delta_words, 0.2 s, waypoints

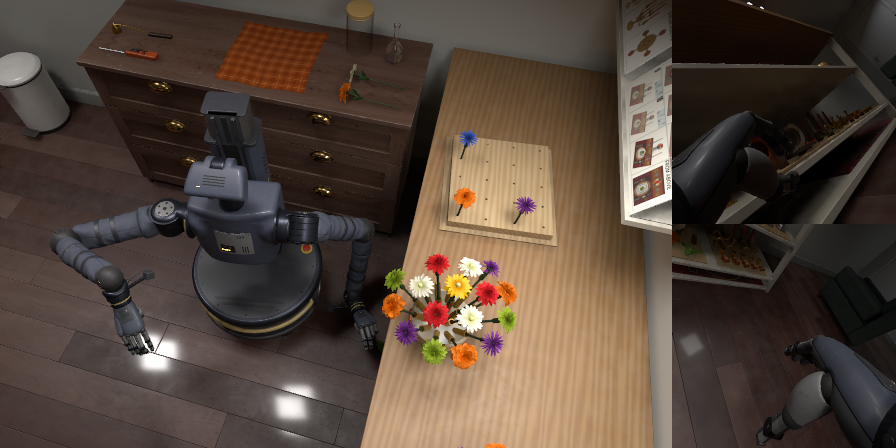R -607 1486 552, -1 100 0, 41 0 -91, 96, tips 15 -12 123, 21 106 124, 4 106 125, -13 107 122, -28 104 102. L 98 1900 647, 25 46 -85, -17 89 43, 28, tips 15 -25 124, 24 -68 126, 6 -68 125, -10 -40 66, -21 -39 60. Base. Camera 2076, -1 84 54, 100 1 0

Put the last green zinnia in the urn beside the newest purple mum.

R right 0t500500500 L right 22 down 31 away 27 tipaway 7 ccw 8 tipright 4 close 1t500500500i500499500m500500500r500500500l500500500 B500500500
